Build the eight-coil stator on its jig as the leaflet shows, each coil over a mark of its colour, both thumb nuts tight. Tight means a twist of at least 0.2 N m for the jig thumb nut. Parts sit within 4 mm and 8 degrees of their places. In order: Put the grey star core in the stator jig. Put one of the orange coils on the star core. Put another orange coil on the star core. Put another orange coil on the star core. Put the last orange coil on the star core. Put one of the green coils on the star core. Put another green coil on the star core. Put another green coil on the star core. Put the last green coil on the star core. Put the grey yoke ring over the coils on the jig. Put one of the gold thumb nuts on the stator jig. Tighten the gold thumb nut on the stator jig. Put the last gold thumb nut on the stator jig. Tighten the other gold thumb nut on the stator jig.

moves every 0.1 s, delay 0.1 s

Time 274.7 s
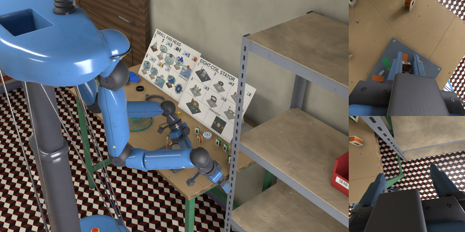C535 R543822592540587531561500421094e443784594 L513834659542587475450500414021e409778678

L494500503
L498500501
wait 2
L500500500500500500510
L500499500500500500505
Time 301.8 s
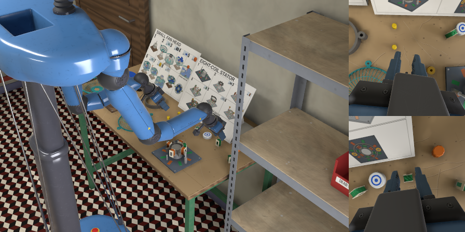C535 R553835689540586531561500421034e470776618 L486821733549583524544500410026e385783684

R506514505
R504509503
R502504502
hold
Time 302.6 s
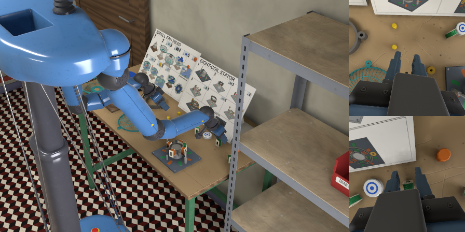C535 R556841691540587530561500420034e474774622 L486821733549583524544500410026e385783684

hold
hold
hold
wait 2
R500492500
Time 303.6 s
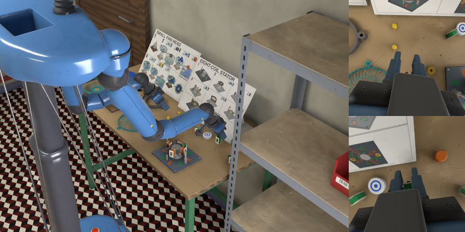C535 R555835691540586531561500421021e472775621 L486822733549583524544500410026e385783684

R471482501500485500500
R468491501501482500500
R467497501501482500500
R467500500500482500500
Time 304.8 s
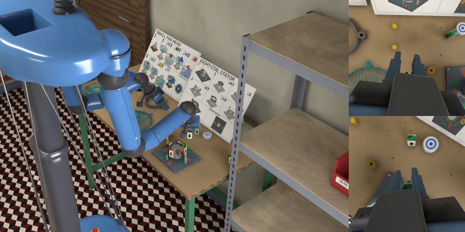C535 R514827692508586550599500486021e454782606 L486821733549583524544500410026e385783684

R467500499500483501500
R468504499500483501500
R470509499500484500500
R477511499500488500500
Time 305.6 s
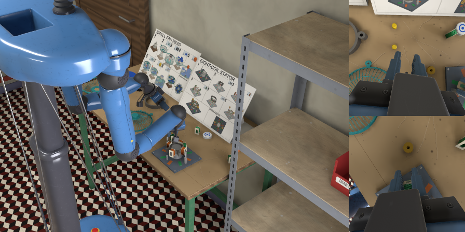C535 R493832691487586549597500525021e448783601 L486821733549583524544500410026e385783684

hold
R501502496
R502505493499499499500
R502504492
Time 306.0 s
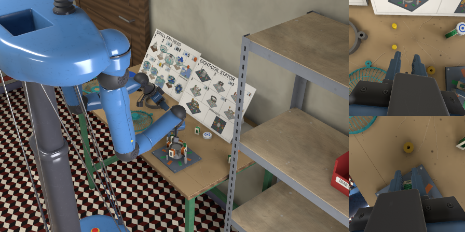C535 R493832690487586549597500525021e448783601 L486821733549583524544500410026e385783684

R502502492
R502501491
R502500490
R502499489
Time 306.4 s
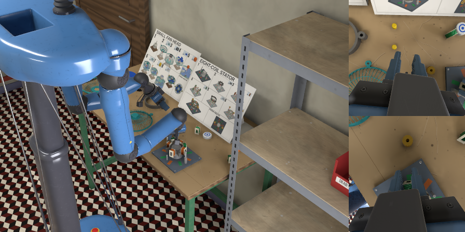C535 R494834687487587548597500526021e447783599 L486821733549583524544500410026e385783684

R502499490
R502500495
hold
hold
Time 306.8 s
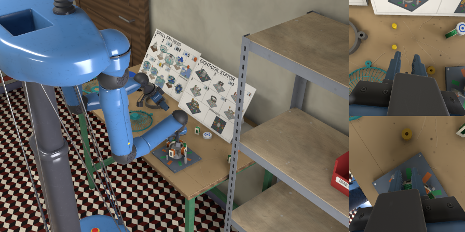C535 R494834683487587548597500526021e446784598 L486821733549583524544500410026e385783684

R500499500
R500499500500500500510
R500500500500500500505
hold
hold
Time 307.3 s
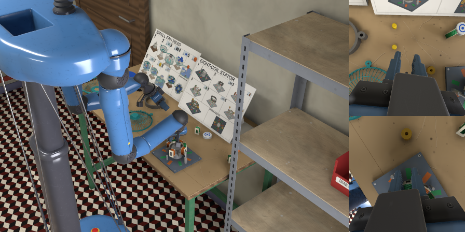C535 R495834683488587548597499526026e446784598 L486821733549583524544500410026e385783684

R497497499
R498485499
R500474501500501500500
R507476506500505500500
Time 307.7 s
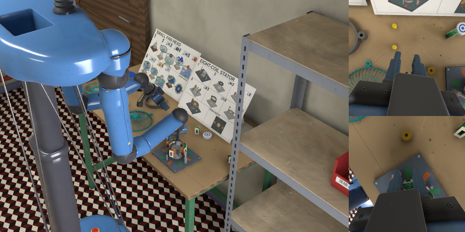C535 R495830683488587548597500526026e446784598 L486822733549584524544500410026e385783684

R515488512499510500500
R521500517499514500500
R525507520499517500508
R526509521499518500500
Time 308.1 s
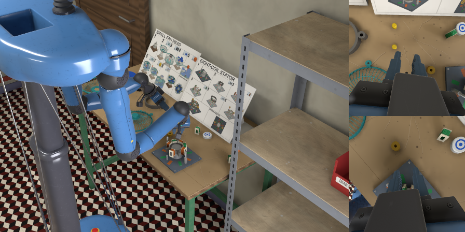C535 R502826689496587548600500509026e449783602 L486821733549583524544500410026e385783684

R526508521499518500500
R526508520499518500500
R525509520499517500500
R525509519499517500500
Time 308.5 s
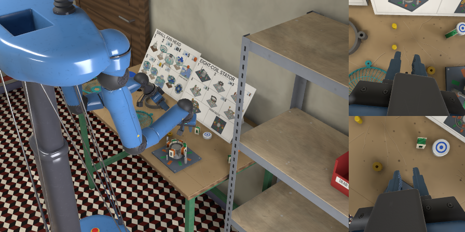C535 R513830698508588546598500482026e455782609 L486821733549583524544500410026e385783684

R523507518499516500500
R517505513499512500500
R511503508499508500500
hold
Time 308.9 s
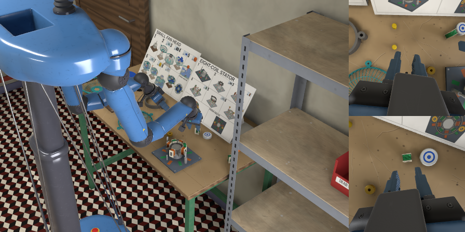C535 R522833705517589542592501462034e461779618 L486822733549584524544500410026e385783684

R501500501
hold
hold
R501504502500501499500
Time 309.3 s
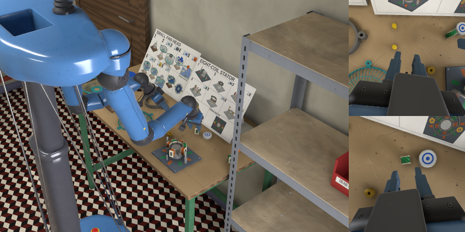C535 R523833705518589541592500460034e462778619 L486821733549583524544500410026e385783684

R501509504500502499500
R502514507
R503517509
R503515507
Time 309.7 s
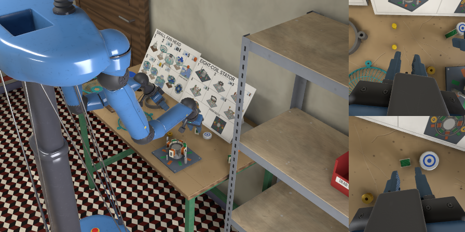C535 R524838708519589541591499458034e463777621 L486821733549583524544500410026e385783684

R502510504
R501504502
hold
hold
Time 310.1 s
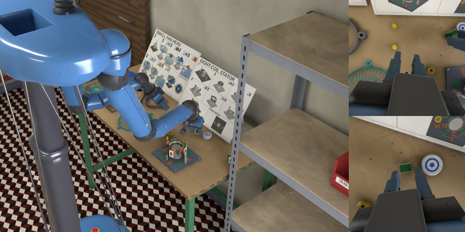C535 R524842710519589541591500458034e465776623 L486822733549583524544500410026e385783684

R500500500500500500466
R500500500
hold
hold
hold
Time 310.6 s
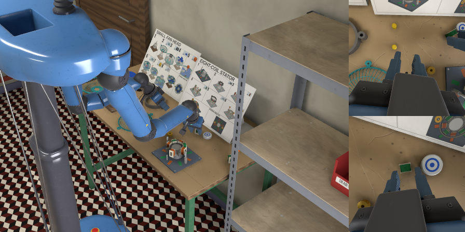C535 R524842710519589541591500458034e465776623 L486821733549583524544500410026e385783684

hold
hold
hold
R500492500
R500484500
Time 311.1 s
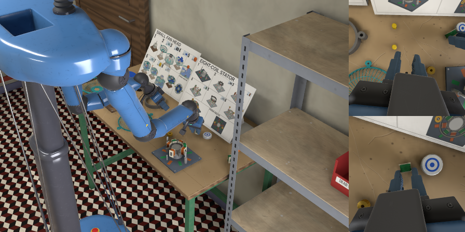C535 R524842710519589541591500458021e465776623 L486821733549583524544500410026e385783684

R500475500
R499468499500501500500
R495461495500503500500
R489460489500506500500
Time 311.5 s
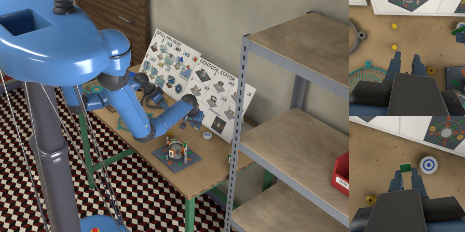C535 R524832709520589541591500458021e464777622 L486822733549583524544500410026e385783684

R480474479500511500500
R471490471500516500500
R467498467500518500500
R466500465500518500500
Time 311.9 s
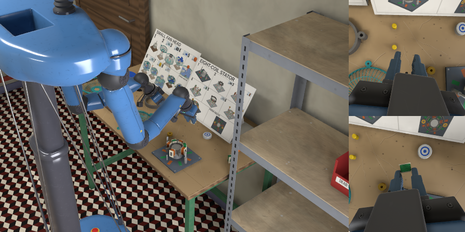C535 R516820701526589538583500444021e456781614 L486822733549584524544500410026e385783684

R466501465500518501500
R467501465500518501500
R467501466500518500500
R466501465500519500500
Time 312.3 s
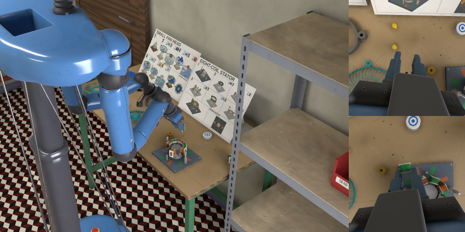C535 R501820686535589530564500423021e445784599 L486821733549583524544500410026e385783684

R466501465500519500500
R466502465499518500500
R467505467499517500500
R471509471500516501500
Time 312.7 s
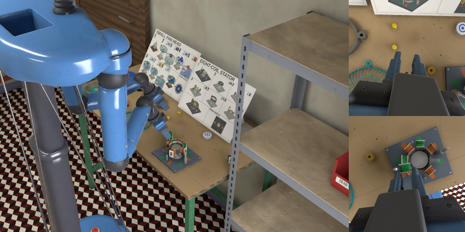C535 R486820670542589519540500409021e439783584 L486821733549583524544500410026e385783684

R482518481500510501500
R492526491500504500500
R497525497
R499519500
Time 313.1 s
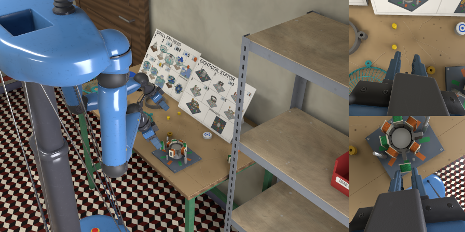C535 R478828661544589512525500403021e439782576 L486821733549583524544500410026e385783684

R500510500
hold
hold
hold
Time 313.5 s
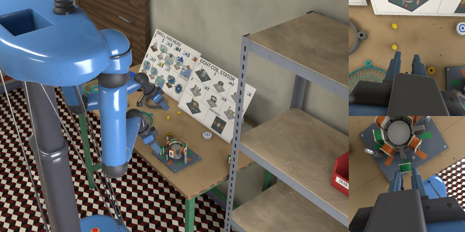C535 R478833661544589512525500403021e439782575 L486821733549583524544500410026e385783684

R503502502
R506504503
R507503503
R508501503
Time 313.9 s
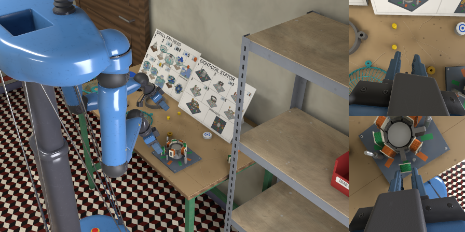C535 R480834662544589512525500403021e439782576 L486821733549583524544500410026e385783684

R509500503
R510500503
R510500503
R509500502
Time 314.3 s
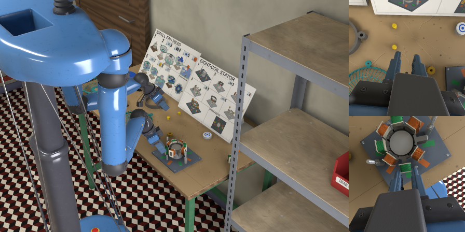C535 R484834663544589512525500403021e438782579 L486821733549583524544500410026e385783684

R506499501
hold
hold
hold
R500500500500500501510
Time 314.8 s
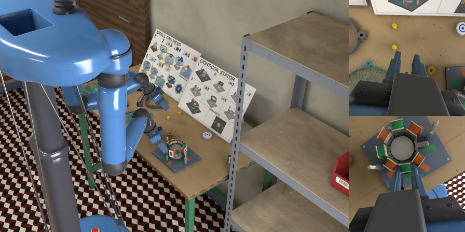C535 R486834664544589512525500403021e438782580 L486821733549583524544500410026e385783684

R500500500499500501505
hold
hold
hold
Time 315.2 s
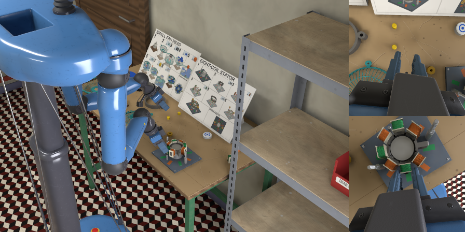C535 R486834664543589511526500403026e438783580 L486821733549583524544500410026e385783684

hold
R499492500
R499478500
R505473499500503500500
R514479498500508501500
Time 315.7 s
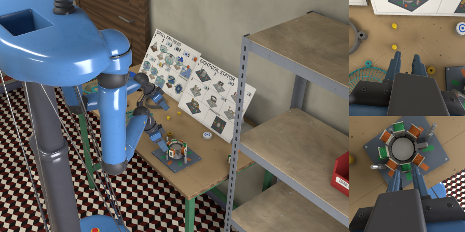C535 R486830664544589511525500403026e438783580 L486821733549583524544500410026e385783684

R521489496500512502500
R527496496499516503500
R529500495499518503508
R529500495500518503500
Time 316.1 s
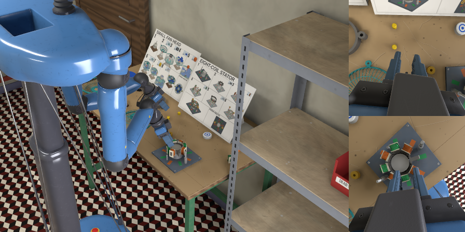C535 R494824662542591504508500400026e439783587 L486821733549583524544500410026e385783684

R529500495500518503500
R529500495500518503500
R529500495500518503500
R529500495501518503500
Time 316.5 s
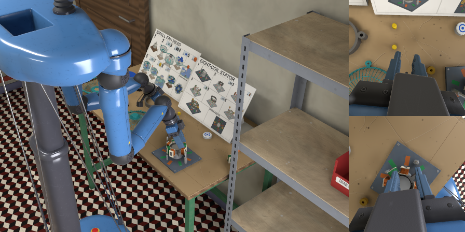C535 R507824660537593493481500402034e444784598 L486821733549583524544500410026e385783684

R529500496501518502500
R528500496501518502500
R528500496501518503500
R529500496502518503500
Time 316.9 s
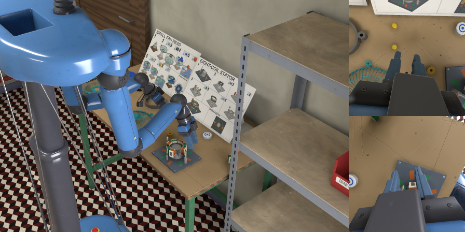C535 R520825658529594485454500411034e452782607 L486821733549583524544500410026e385783684

R529500496502518502500
R528500496502518502500
R528500496502518502500
R529499496502518502500
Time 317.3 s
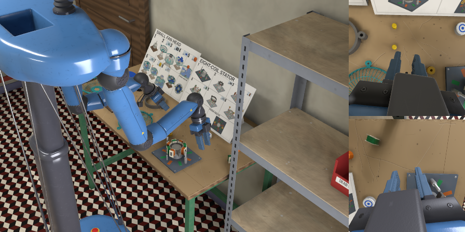C535 R533825657520596480431500427034e463779614 L486821733549583524544500410026e385783684

R529499497503518502500
R528500497503518501500
R528500497503518501500
R529500497503518501500
